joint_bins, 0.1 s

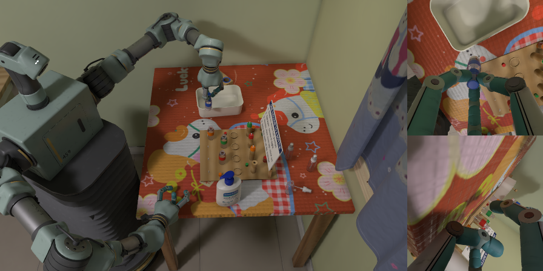R joints 93 17 -136 95 -132 -32 -138, 429 96 23, -17 90 -41, -9 40 91, 48, tips 0 28 102, 29 16 147, -30 17 147. L joints 127 77 -115 109 -130 133 17, 365 472 189, -10 8 -99, 81 59 -3, 12, tips 0 11 145, 15 -6 146, -11 -8 145. Torso joints 250. Base. Camera 836 -369 1102, -33 54 -77, 87 48 -3

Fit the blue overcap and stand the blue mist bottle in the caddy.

128 128 128 128 128 128 128 86 128 128 128 128 128 128 128 128 128 135 133 121 116 115 135 101 20 128 128 128 128 128 128 128 128 128 128 128 128 128
